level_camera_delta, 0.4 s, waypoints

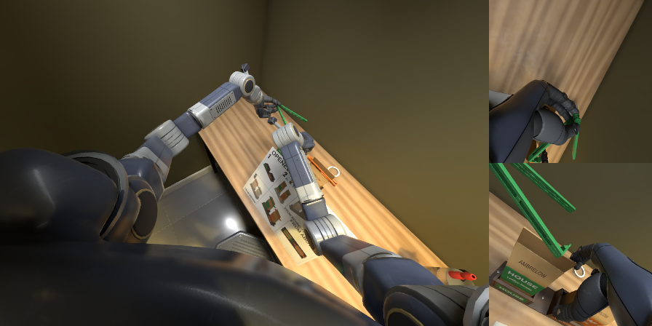R 231 600 407, 7 100 5, 83 -9 55, 71, tips 15 4 125, 24 89 125, 7 90 125, -10 40 66, -22 39 60. L 143 508 579, 93 30 22, 34 -92 -19, 8, tips 14 -36 125, 23 -60 127, 4 -59 128, -10 -40 66, -22 -39 59. Base. Head 17 61. Camera 1620, 0 87 49, 100 0 0

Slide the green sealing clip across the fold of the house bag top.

R500500500500500500499t500500500i500500500m500500500r500500500l500500500 L522519470496498504492t500492498i500503499m500506498r500500500l500500500 B500500500
